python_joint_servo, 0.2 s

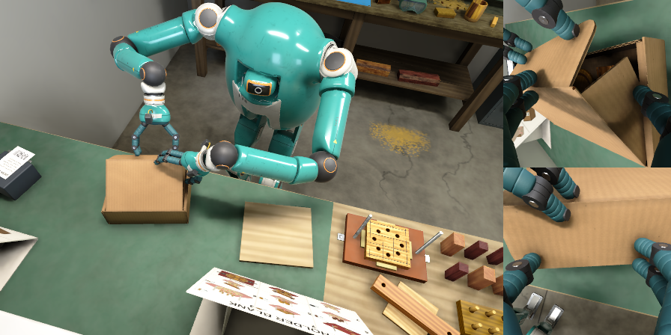R joints 63 62 -34 125 61 -82 125, 508 -153 152, 49 27 -83, 52 -86 2, 96, tips 0 -58 146, 12 56 147, -12 56 146. L joints 74 33 -40 90 82 -69 -20, 532 -66 137, 8 -71 -70, -18 68 -71, 99, tips 0 57 146, 12 -59 147, -12 -60 147. Torso joints 444. Base. Camera 966 379 962, -55 -24 -80, -48 87 7
right.servo_j([1.097, 1.078, -0.588, 2.178, 1.067, -1.424, 2.187])
right.gripper.move(0.096)
right.move_thumb(0.000, -0.058, 0.146)
right.move_index(0.012, 0.056, 0.147)
right.move_middle(-0.012, 0.056, 0.146)
left.servo_j([1.291, 0.583, -0.701, 1.576, 1.429, -1.197, -0.349])
left.gripper.move(0.099)
left.move_thumb(0.000, 0.057, 0.146)
left.move_index(0.012, -0.059, 0.147)
left.move_middle(-0.012, -0.060, 0.147)
torso.move(0.444)
base.move(0.000, 0.000, 0.000)

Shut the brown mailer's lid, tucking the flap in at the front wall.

right.servo_j([1.103, 1.045, -0.621, 2.154, 1.011, -1.432, 2.208])
right.move_thumb(0.000, -0.057, 0.146)
right.move_index(0.012, 0.055, 0.147)
left.servo_j([1.293, 0.570, -0.701, 1.541, 1.456, -1.209, -0.370])
left.gripper.move(0.106)
left.move_thumb(0.000, 0.065, 0.144)
left.move_index(0.012, -0.058, 0.148)
left.move_middle(-0.012, -0.058, 0.147)
